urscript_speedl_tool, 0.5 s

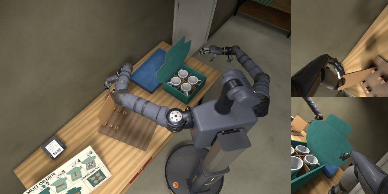R 406 1235 1164, -55 82 16, -79 -57 23, 96, tips 15 -12 123, 24 105 124, 6 106 125, -10 40 66, -21 39 60. L -325 1232 864, -25 71 -66, 92 -4 -40, 25, tips 15 -27 124, 24 -67 125, 6 -67 125, -10 -40 66, -21 -39 60. Base. Camera 1451, -5 84 54, 100 6 0

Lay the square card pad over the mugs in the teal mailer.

speedl(in_tool([0.000, 0.000, 0.000, 0.00, 0.00, 0.00]), a=5) # right
rq_move(0) # right
set_thumb([0.000, 0.000, 0.000]) # right
set_index([0.000, 0.000, 0.000]) # right
set_middle([0.000, 0.000, 0.000]) # right
set_ring([0.000, 0.000, 0.000]) # right
set_little([0.000, 0.000, 0.000]) # right
speedl(in_tool([0.002, -0.003, 0.043, 0.00, 0.00, 0.00]), a=5) # left
rq_move(188) # left
set_thumb([0.000, 0.000, 0.000]) # left
set_index([0.000, 0.000, 0.000]) # left
set_middle([0.000, 0.000, 0.000]) # left
set_ring([0.000, 0.000, 0.000]) # left
set_little([0.000, 0.000, 0.000]) # left
set_base([0.000, 0.000, 0.000])
